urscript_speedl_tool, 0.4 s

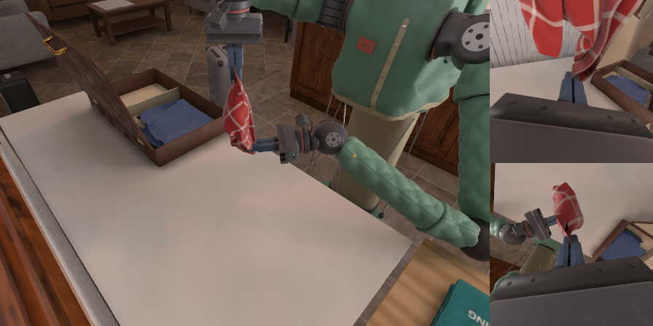R -16 297 629, 3 100 -4, -100 3 8, 2. L 23 496 615, -99 13 -1, -2 -1 100, 2. Base. Camera 736, 1 67 74, 100 -1 0

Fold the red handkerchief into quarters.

speedl(in_tool([-0.043, 0.045, 0.026, 0.20, 0.21, -0.21]), a=5) # right
rq_move(255) # right
speedl(in_tool([0.034, -0.058, -0.049, -0.22, -0.45, 0.06]), a=5) # left
rq_move(251) # left
set_base([0.000, 0.000, 0.000])
